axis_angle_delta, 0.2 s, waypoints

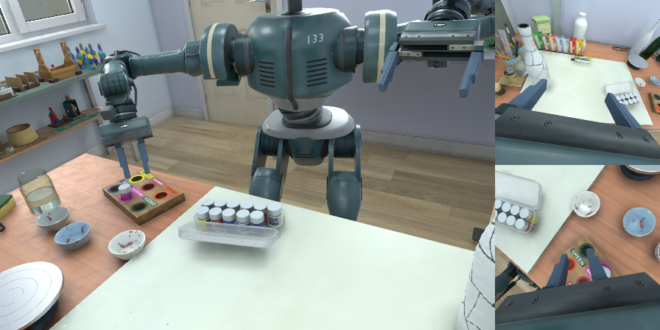R 417 -327 101, 40 27 -88, 53 -85 -2, 34. L 433 265 300, 79 -30 -53, -38 -93 -3, 110. Base. Camera 1052 171 501, -83 -29 -48, -27 96 -11

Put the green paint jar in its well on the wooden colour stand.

right position: 0.7 5.2 0.1; rotation: 0.44 -0.64 0.63 5.5
left position: 0.0 0.0 0.0
base: 0.0 0.0 0.0
